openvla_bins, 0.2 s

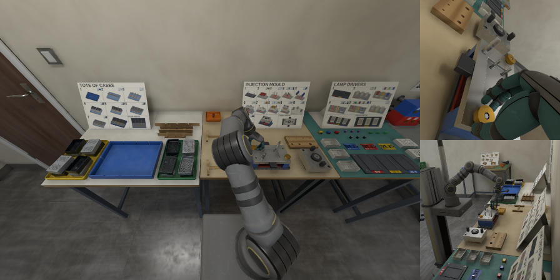R 238 35 752, -1 67 75, 93 28 -24, 26, tips 12 21 105, 20 60 105, 4 59 105. Base. Head 0 48. Camera 675, 0 -67 -74

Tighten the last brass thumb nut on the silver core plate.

128 128 128 128 72 66 113 128 125 127 128 129 128 128 129 128 128 128 128 128 128
